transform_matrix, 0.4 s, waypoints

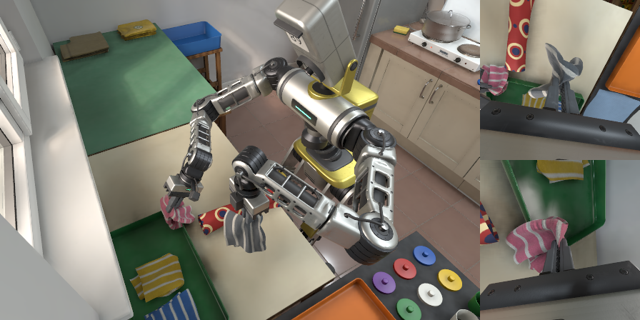R 561 -66 85, 58 -1 -81, 81 -2 58, 3. L 413 168 226, -1 0 -100, -1 100 0, 7. Base. Camera 668 553 919, -36 -60 -72, -86 51 0
right matrix: 0.024 0.811 0.584 0.561 1.000 -0.021 -0.012 -0.066 0.003 0.584 -0.812 0.085; gripper: 0.003
left matrix: -1.000 -0.013 -0.005 0.413 -0.013 1.000 -0.003 0.168 0.005 -0.003 -1.000 0.226; gripper: 0.007
base: 0.000 0.000 0.000

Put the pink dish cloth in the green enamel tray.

right matrix: 0.022 0.830 0.557 0.643 1.000 -0.020 -0.011 -0.038 0.002 0.558 -0.830 0.052; gripper: 0.000
left matrix: -1.000 -0.014 -0.005 0.413 -0.014 1.000 -0.004 0.168 0.005 -0.004 -1.000 0.226
